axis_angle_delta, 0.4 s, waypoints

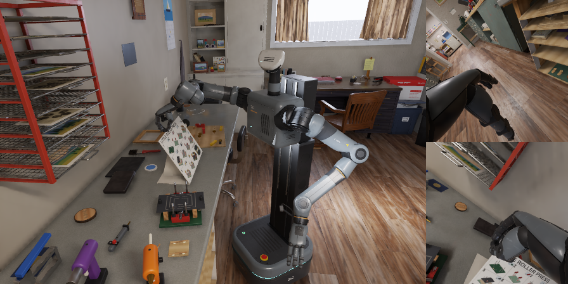R 605 -114 1111, 5 -4 -100, 81 -59 6, 8, tips 17 33 123, 25 59 124, 6 56 124, -14 43 56. L 240 435 634, 0 0 -100, -71 -70 0, 96, tips 17 13 122, 29 -106 123, 6 -107 125, -18 -107 121. Base. Camera 902 1078 1568, -38 -83 -41, -90 43 -4

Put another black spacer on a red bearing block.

right position: 0.7 8.5 -5.1; rotation: 0.51 0.63 -0.59 3.7; gripper: 0.0; thumb: 0.1 1.3 -0.4; index: 0.0 -0.6 -0.2; middle: 0.0 -0.7 -0.3; ring: 0.0 -0.1 0.0
left position: 0.0 0.0 0.0
base: 0.0 0.0 0.0
